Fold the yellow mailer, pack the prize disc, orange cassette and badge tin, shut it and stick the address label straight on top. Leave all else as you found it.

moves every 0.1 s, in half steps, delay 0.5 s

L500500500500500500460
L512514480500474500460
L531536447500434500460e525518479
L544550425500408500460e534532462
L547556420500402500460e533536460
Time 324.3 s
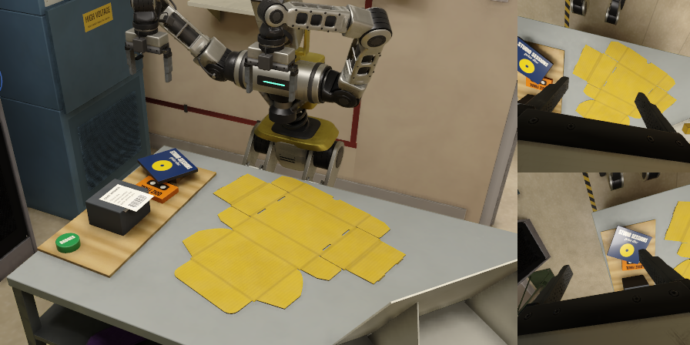C533 R428668639500600499590499456110e420635707 L511664600500600500590500457110e578626622

L547554422500402500470e529534467
L547554422500402500500e527536469
L547554422500400500500e523540466
L547554422500400500500e521542468
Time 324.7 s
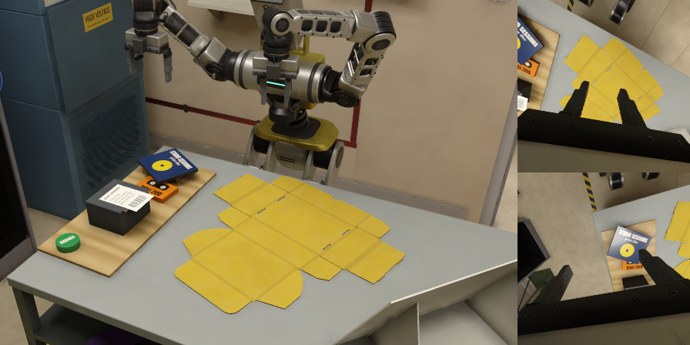C533 R428668639500600499590499456110e420635707 L516669593500600500599500487033e580627621

L547552422498402500500e517542469
L546552424498402498500e515546468
L546554424500402500500e508544469
L547554422500402500500e504544472
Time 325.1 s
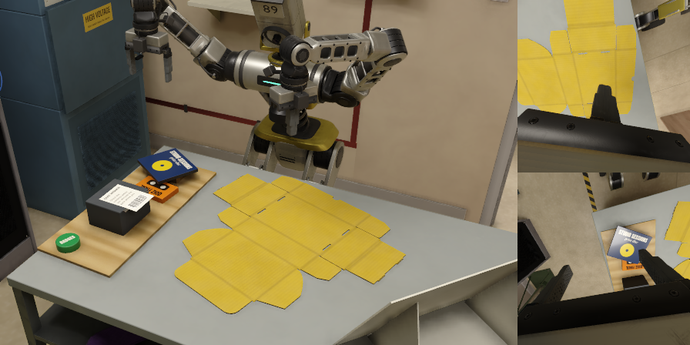C533 R428668639500600499590499456110e420636707 L526681575500600500581500558000e587635613

L547554422498400500500e499544473
L544554423498402500500e492544472
L546554424498428500500
L547554422500468500500
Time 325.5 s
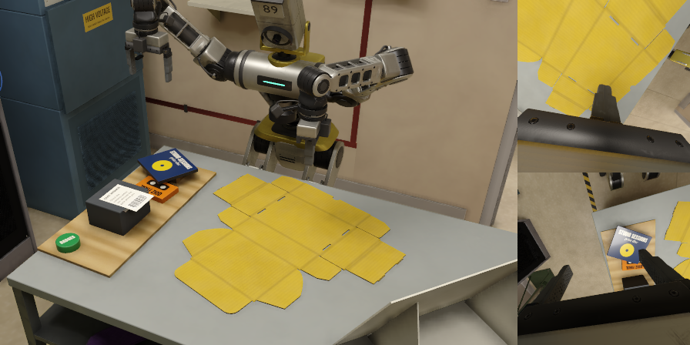C533 R428668639500600499590499456110e420635707 L536693558500600500520499598000e591645605

L532538441
L513516474
L501500496498502500500
hold
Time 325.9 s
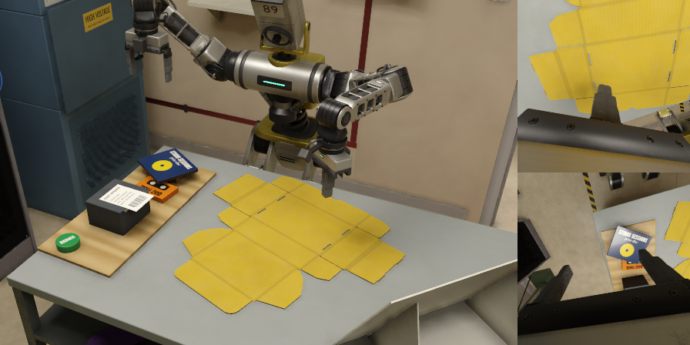C533 R428668639500600499590499456110e420635707 L547705541500600500450499587000e590655599

hold
hold
hold
R498500502
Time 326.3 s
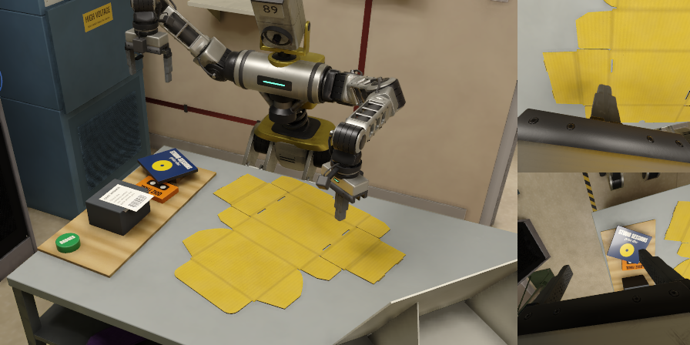C533 R428668639500600499590499456110e420635707 L553712531500600501444499583000e585662595

R495500505500504500500
R492500509498508500500
R489498514498512500500
R484498519498516500500
R481500523498518500500e500500529
R478502528496522499500e501500535
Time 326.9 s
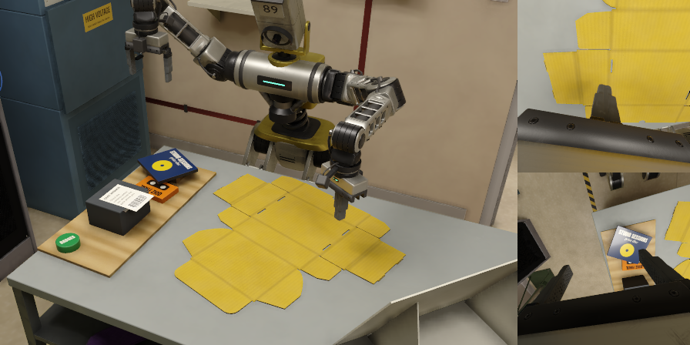C533 R427668639500600499590500456110e420635707 L552712531500600500444500583000e586661595

R475502532496526497500e498504540
R472504537497528495500e494510542
R474506539497532495500e493514545
R473510541495534495500e494516548
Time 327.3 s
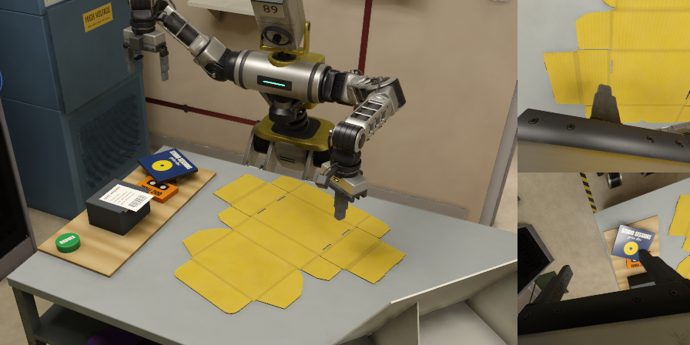C533 R425668642500600498586499449110e419636711 L552712531500600500444500583000e586661595

R475514544496536491500e493520552
R476518546496536489500e493526552
R481524545497538487500e492532551
R485530542497538485500e492538551
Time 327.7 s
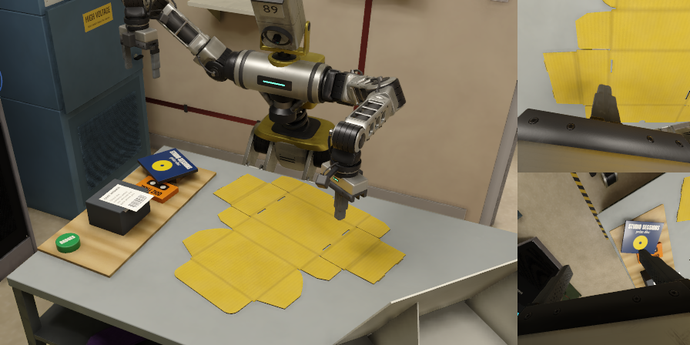C533 R420669648502600495575495434110e419637719 L552712531500600500444500583000e586661595

R490534539497538483500e490542549
R497538536496536479500e488548547
R504544531497536477500e487554542
R512548523499534475500e487558534
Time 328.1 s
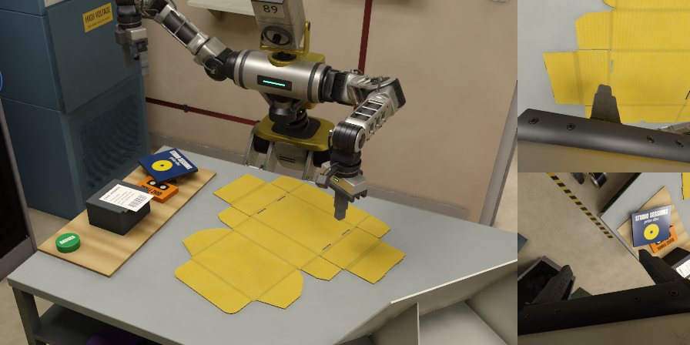C533 R414672658507599491554489416110e417642730 L552712531500600500444500583000e586661595

R520548514501530474500e485562525
R527548508504528472500
R535546499506530471500e482566509
R540540492508534469500e482566500
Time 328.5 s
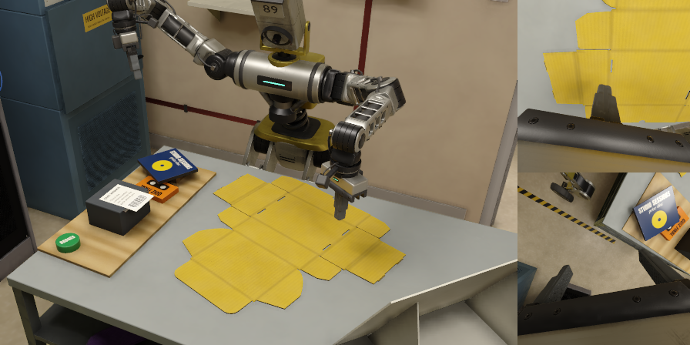C533 R412680667518597483522479405110e414655744 L552712531500600500444500583000e586661595

R540532486514540470500e481560492 L500500500
R537524481518544471500e481552482
R535518477522544474500e482548480
R538512475523544476500e481540472
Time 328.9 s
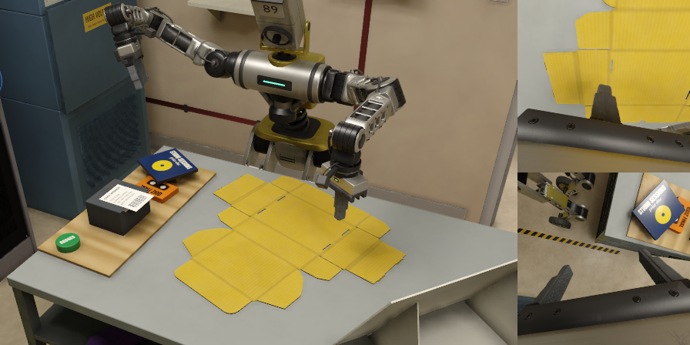C533 R416690670531593479498478402110e412665747 L552712532500600500444500583000e586661595

R540510474525542477500e482536468
R542506472527540477500e483534462
R546504473531540480500e484524458 Le502496502
R548502473532538484500e485516454 Le500500502
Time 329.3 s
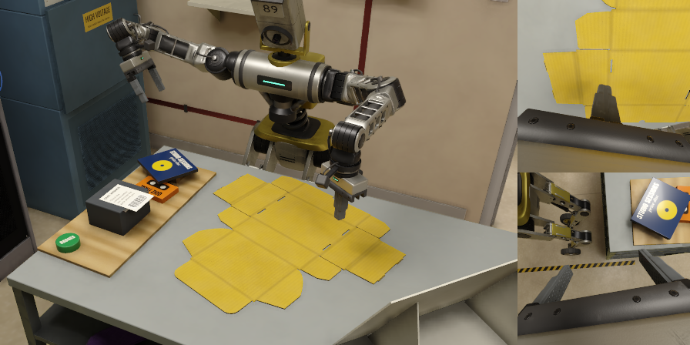C533 R424697667545586476466492406110e408678746 L552712532500600500444500583000e586661595

R552498474533538486500e482510447
R554498476533536490500e486506450
R551498480532534494500e488498451
R550498484533534497500e490490449
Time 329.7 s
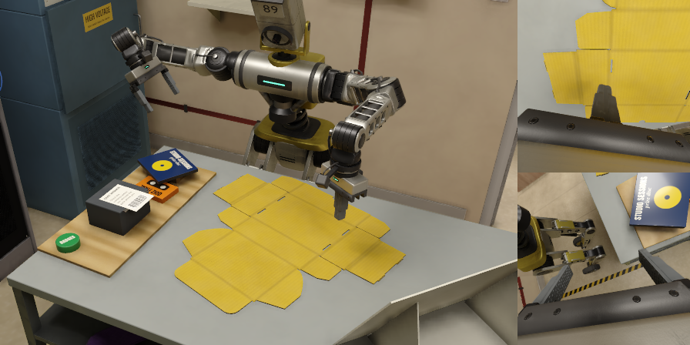C533 R434699661554581477437520425110e403688737 L552711531500600500444500583000e586661595

R549498488533534501500e494482450 Le502498502
R547498489532534503500e496478450 Le500500502
R545500491531536506500e498476451
R540500494529536510500e501466457
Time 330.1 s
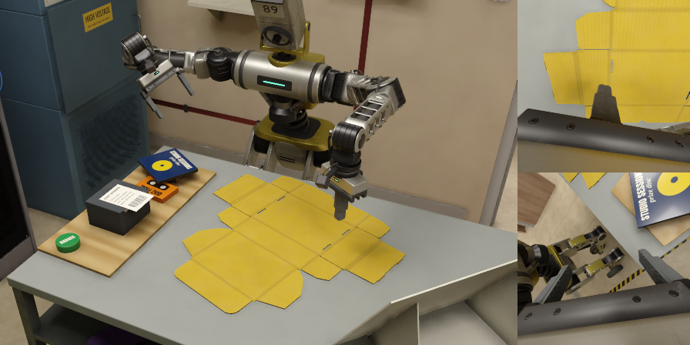C533 R444699656555581482424540448110e401689728 L552712531500600500444500583000e586661595

R537502497526536511500e504462460
R533502501526536513500e504466462
R528504502523536515500e507462465
R524506503519536516500e510460469
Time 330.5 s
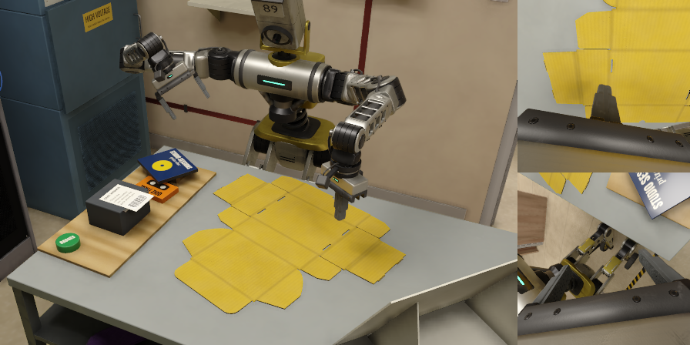C533 R455699653551585489415549480110e399686717 L552712532500600500444500583000e586661595

R522506504517536518500e511458474
R518506504515536517500e513458476
R512506502513534517500e514458480
R507506504511534517500e516460483
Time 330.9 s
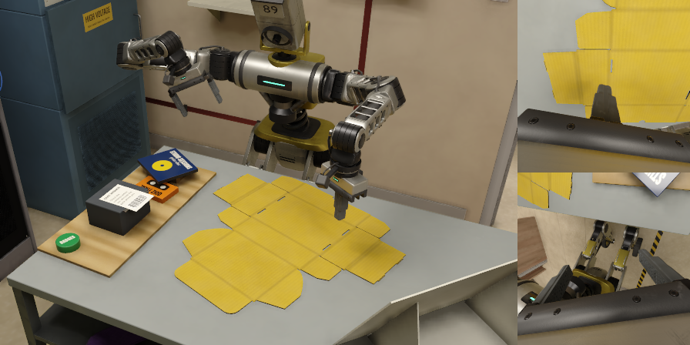C533 R463699652541591495410542513110e400679707 L552712532500600500444500583000e585661595

R507506506509532516500e515464485
R505506505507530516500e515466489
R501506504505528515500
R499504504503526515500e514470493
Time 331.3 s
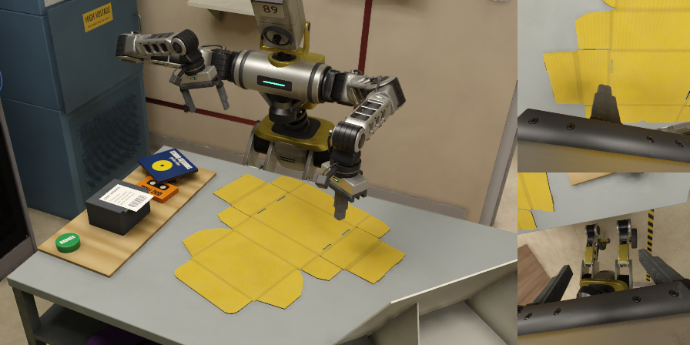C533 R468701653528596498413526542110e402669701 L552712532500600500444500583000e585661595

R499504504503524513500
R499504504502522511500e515474497
R498504502502518511500
R498502502500514508500
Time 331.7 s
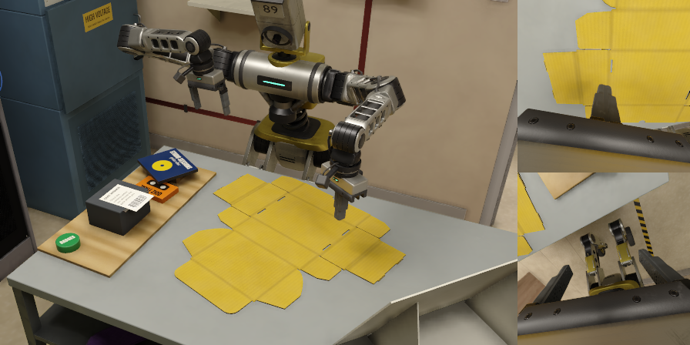C533 R470702654514599500426511566110e406660697 L552712532500600500444500583000e585661595

R498500502499510506500
R498500502499506504500
R500500500502504502500
hold
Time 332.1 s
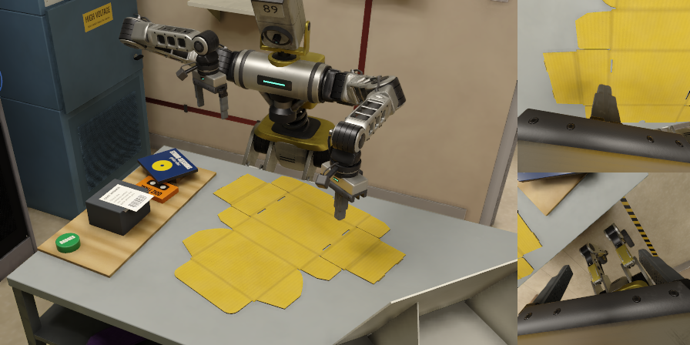C533 R470703655505600500437503577110e408655696 L552712532500600500444500583000e585661595

hold
hold
B500500505
B500500519
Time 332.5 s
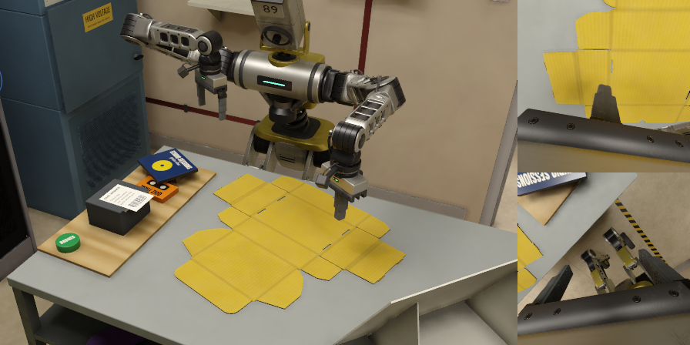C533 R469703655500600500443500582110e409653696 L552712532500600500444500583000e585661595

L502500500 B500500537
B500500551
L504500501 B500500556
Re501494504 L502500500 B500500553
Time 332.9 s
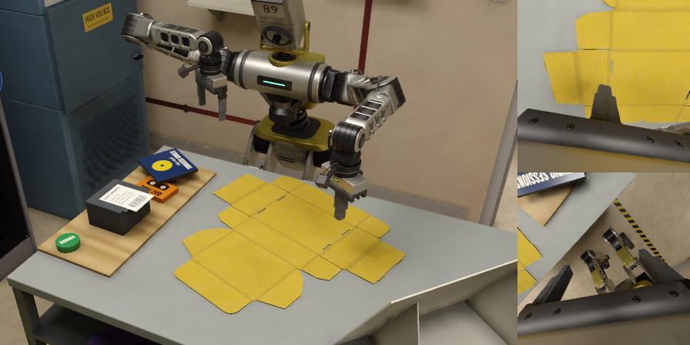C533 R469704655500600500444500583110e410653695 L553712532500600500444500583000e585661595

B500500543
B500500526
L498500500
L494500499
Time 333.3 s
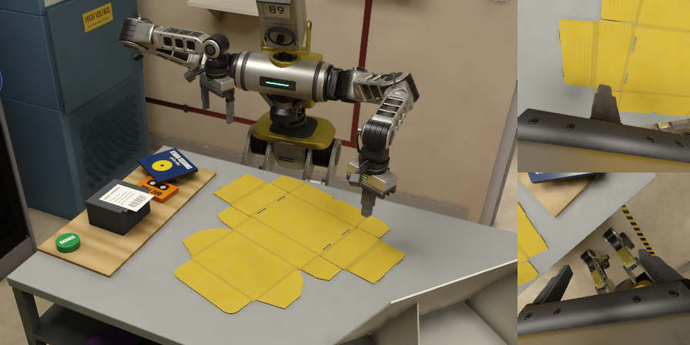C533 R475704648500600500434500575110e411653684 L573712536500600500434500575000e596661601

L496500499
hold
hold
R527522477500500500478 L499538504e516520499
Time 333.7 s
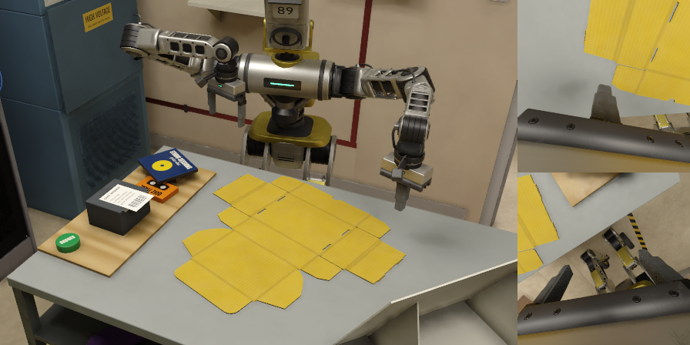C533 R481703642500600501426499568110e414652669 L591712542500600500426500568000e608661611

R552544454500500500460 L496576507e529536500
R565552442500500500460 L501596506e527536499
R563550443500500500468 L498584508
R562550445 L496550507
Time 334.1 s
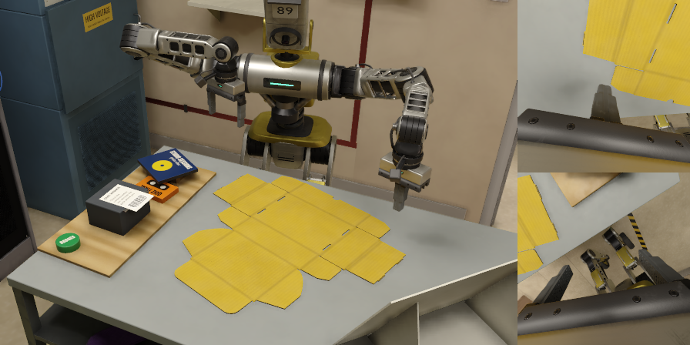C533 R481704643500600500427500568110e414652669 L590712541500600500427500568000e607661611

R563552443498502500478 L500518502
R563552443
R563552443498500500478
R563550443 L500500500500502500500
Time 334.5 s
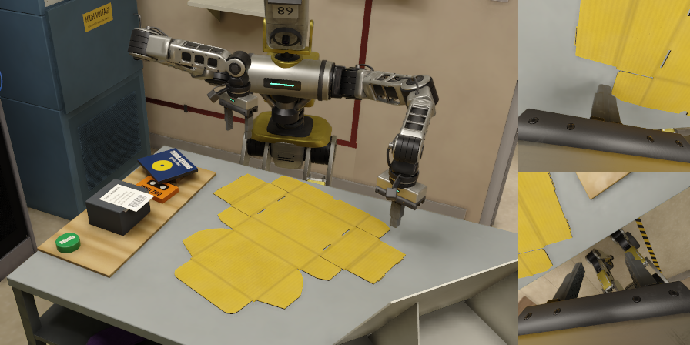C533 R493714632500600501427499568043e425652654 L589729543500600500427500568000e613668610

R560550447 L500502500
R537548467 L500518500
R513542486 L500532502
R500526498 L498526502
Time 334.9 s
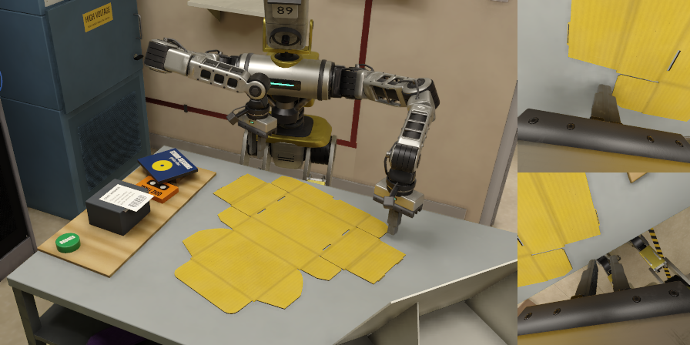C533 R507725620499600501427499568000e440656640 L589731543500600500427500568000e613669610

R500508500
hold
hold
R505504497 L493504505
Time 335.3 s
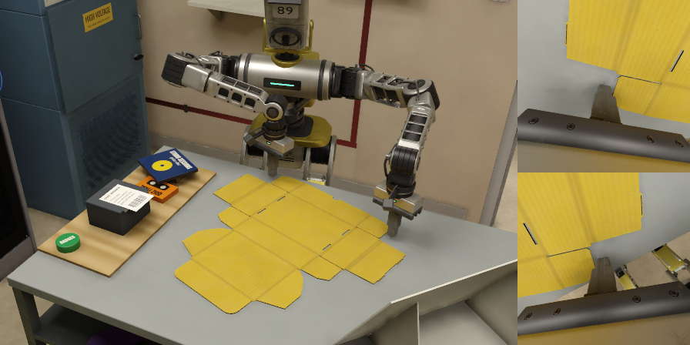C533 R515735612499600501427499568000e449662633 L589735543500600500427500569000e613670610

R510502492500502500500 L488502510
R512502490 L486500509
R509500494 L492500511
R507500514500498498500 L502498531500498500500e533500519
R507498534498494498500 L513496558500494500500e558500534
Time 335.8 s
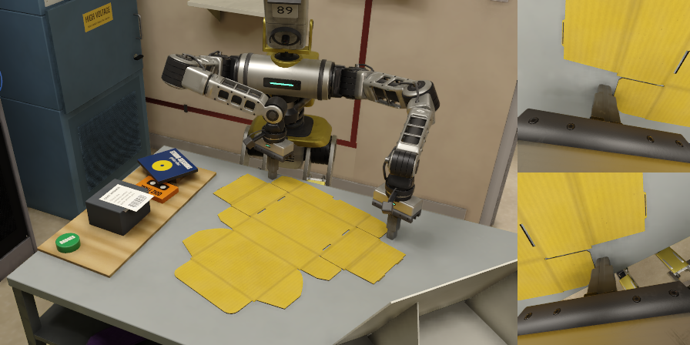C533 R515735612499600500427499568000e449662633 L589736544500600500427500568000e614670610

R501498545498484498500 L519496586502486502500
R490498541498478498500 L524498601502480502500
R485498534500476498500 L524500603502478502500e578518567
R488498528500476500500 L523500599502478502500e570528567
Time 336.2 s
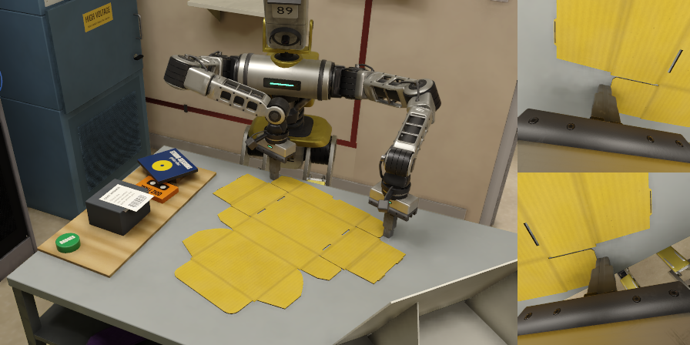C533 R517735612499600500427499569000e450662633 L588736547501600499427501568000e617670612

R494498527498476498500 L527500599504476503500
R500498529498476498500 L532500603504476503500
R510498531498482498500 L531498590502482502500
R518498530500490498500 L525500566502490500500
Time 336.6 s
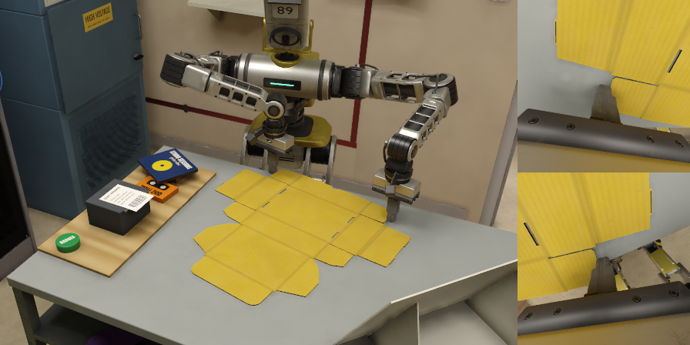C533 R515735621500600500420499560000e448661634 L593735563501600499420501559000e629670622

R514498519 L511500537
hold
R504496499498500498500
hold
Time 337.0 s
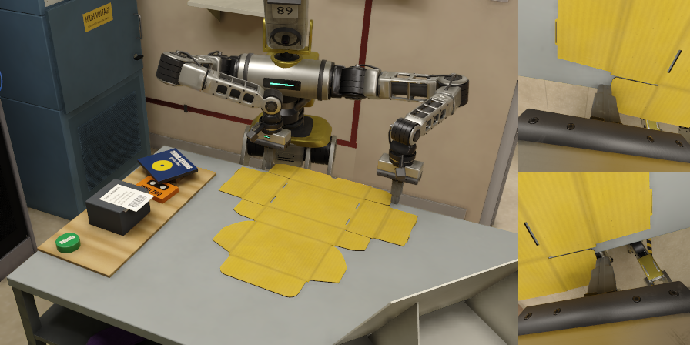C533 R514735627499600500411499545000e445661635 L600735584500600499410501545000e644677638

L497500504
R505498497
R500498498e499492504 L500498500
R489498502 L509492496502500502500
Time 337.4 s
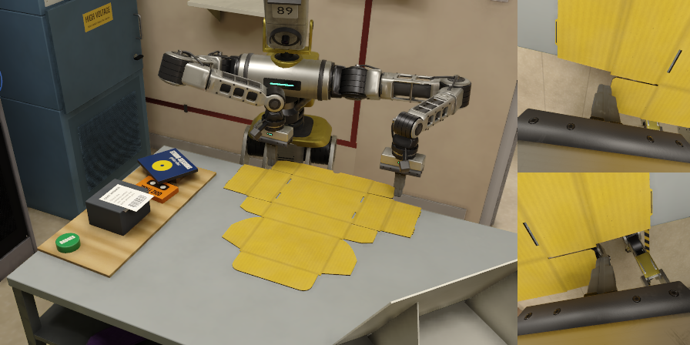C533 R515735631499600501409499542000e446660635 L602735590501600499409502542000e649682646

R481504502495500493500 L502482490503500505500
R486512499491500484500 L471470490505500507500
R495518493489500475500 L439470488504500509500
R498520491487500473500 L420484480505500513500
R498520491487500473500 L414498472509500518500e462466445
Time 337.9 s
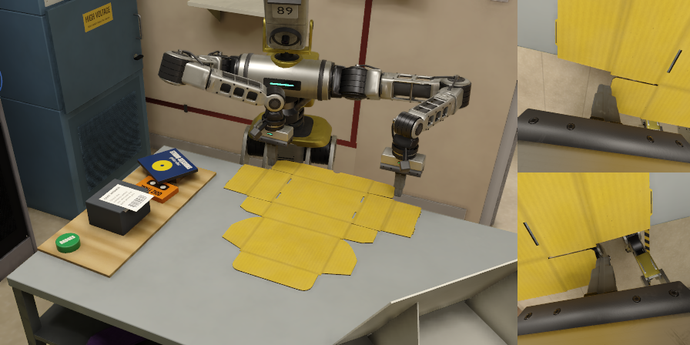C533 R515735631500600501409499542000e446660635 L603735590501600499409501542000e649682646

R498518491488500471500 L413502468508500520500e456468444
R497514493490500478500 L413502468508498520500
R499506496494500489500 L412504470509498518500
L414504470509500518500
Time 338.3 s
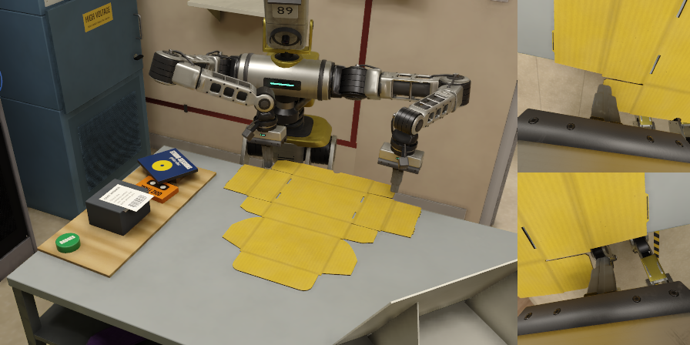C533 R513738630513599494410515542000e435663639 L595729588495600502409494542000e644676638

L414502470508500520500
R506500499 L430510475505500515500
R518500493 L464532488502500509500
R522486490 L492538498
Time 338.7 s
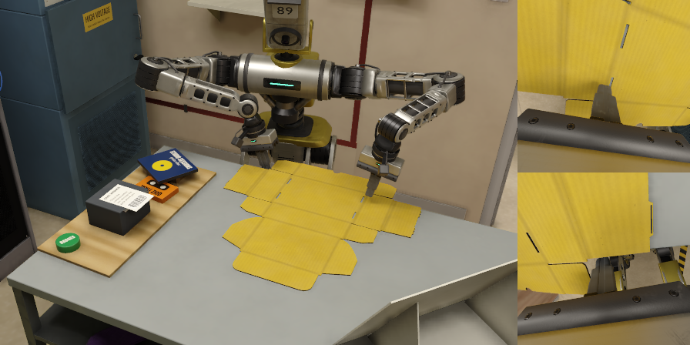C533 R512741629531594486415534540000e426669643 L575730581481598509411479541000e634671626

R516458491 L504522501
R518434489
R539422479e531456496
R561428470e553458482
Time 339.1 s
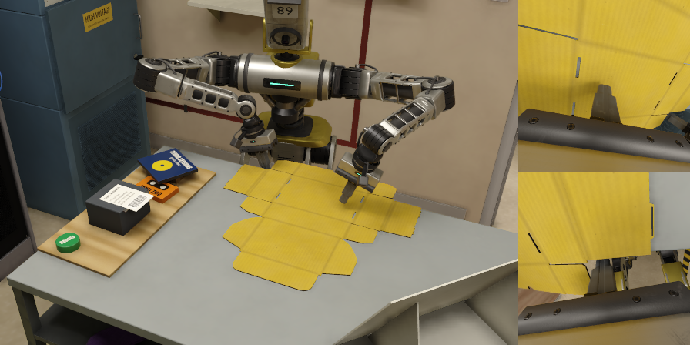C533 R513741628531594485415534540000e428669642 L559732575470594514414466539000e626672618

R575450462e569472471
R577480463
R575512464
R564538468
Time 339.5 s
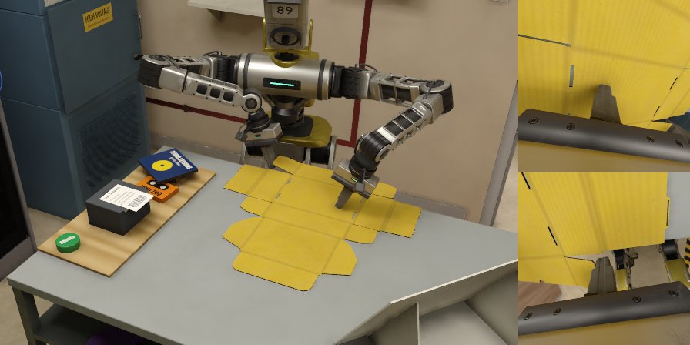C533 R517733627531594486415534540000e430665642 L559734575468594514415465539000e626673618

R548554475
R529550486
R512528492
R498496500
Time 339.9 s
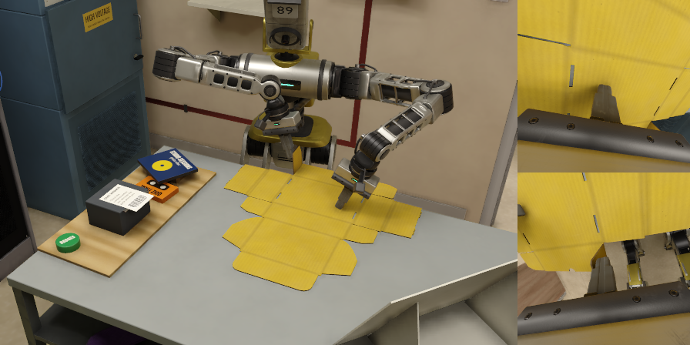C533 R533723619531594486415534540000e448659635 L559734575468594514415465539000e626673618

R485468505
R471456492 L502512502
R462468457501500504500
R452488435504500509500
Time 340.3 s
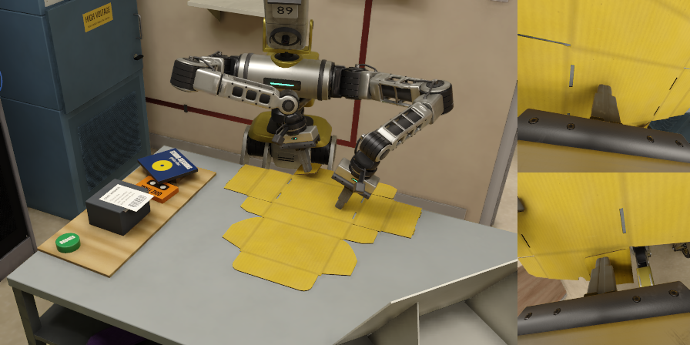C533 R542732615531594486415534540000e455664631 L559734575468594514415465539000e626673618

R440500435506500511500
R428508444508500512500
R420512453507500514500
R419514457507500516500
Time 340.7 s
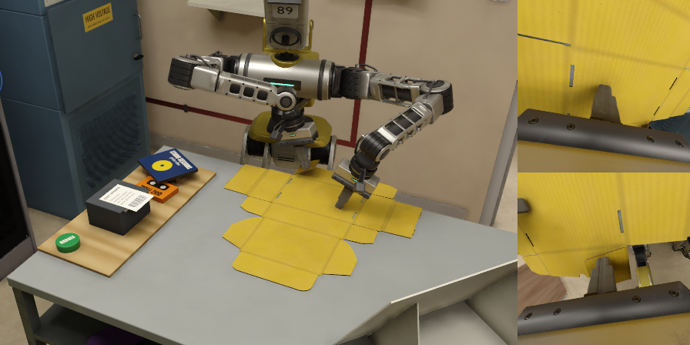C533 R539727615531594485415534540000e452662632 L559734575468594514415465539000e626673618

R419514459507500518500
R417514458507500518500
R417514458507500516500
R417514456507500516500
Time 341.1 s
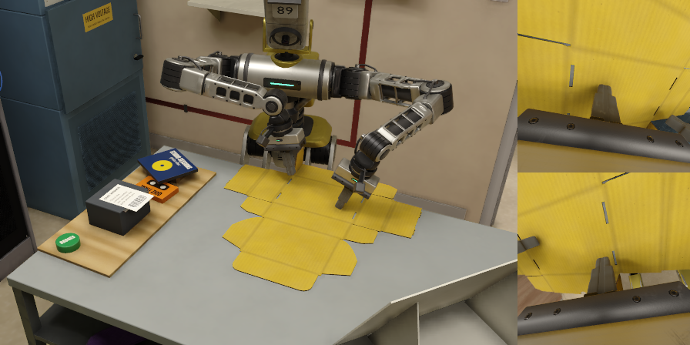C533 R527726602524597489412526541000e446665633 L559734575468594514415465539000e626673618

R419514457507500516500
R435518466505500513500
R467528483
R493528493
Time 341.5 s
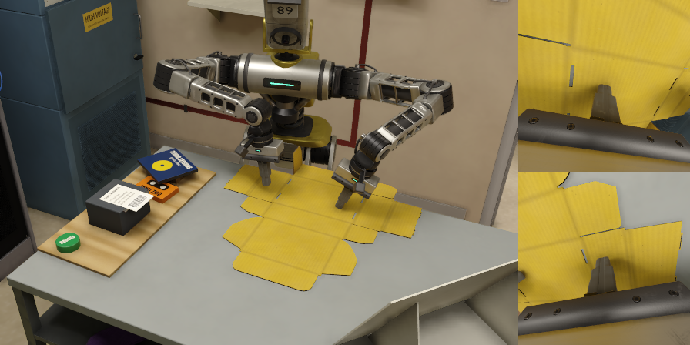C533 R506729591510599495410511542000e441667635 L559734575468594514415465539000e626673618

R509516496
R513504495
R518504493
R516494493
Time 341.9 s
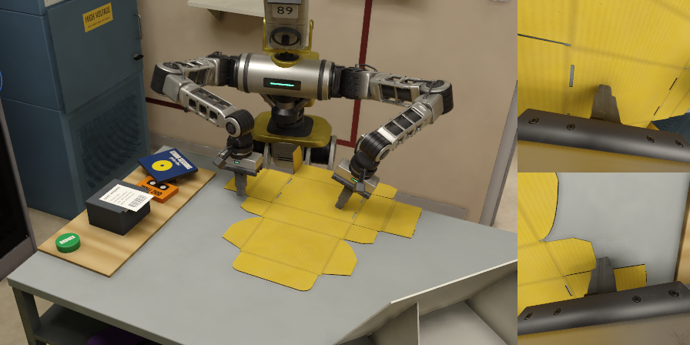C533 R491733584501600500409501542000e440670634 L559734575468594514415465539000e626673618

R511478496
R509462494
R518456491499500496500
R532456484494500489500
